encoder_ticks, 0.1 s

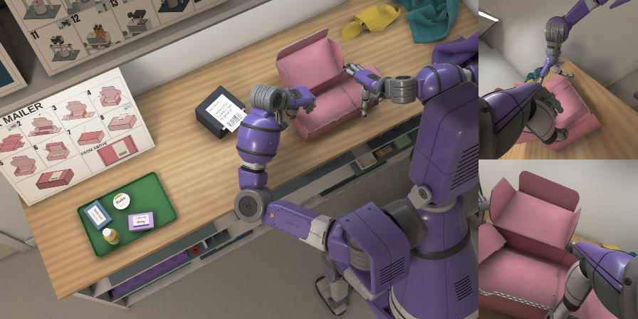R joints 114 52 -84 126 46 -74 89, 524 -103 43, 8 24 -97, 99 -11 6, 96, tips 16 -37 106, 20 129 107, 4 131 108, -13 131 104. L joints 94 36 -39 94 96 -89 -39, 523 96 99, 0 -12 -99, -4 99 -12, 31, tips 15 -24 124, 23 -70 125, 6 -70 125, -10 -40 66. Torso joints 330. Base. Camera 42 575 1367, 32 -18 -93, -47 -89 1
3345,2641,1090,3484,2572,1208,3062,96,16,-37,106,20,129,107,4,131,108,-13,131,104,3120,2462,1606,3113,3145,1032,1602,31,15,-24,124,23,-70,125,6,-70,125,-10,-40,66,330,0,0,2048

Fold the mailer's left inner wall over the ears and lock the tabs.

3339,2639,1085,3480,2562,1209,3066,96,14,-30,110,19,119,113,4,131,108,-12,130,105,3083,2471,1633,3111,3166,1061,1570,30,15,-25,124,23,-69,125,7,-69,125,-10,-40,66,330,0,0,2048
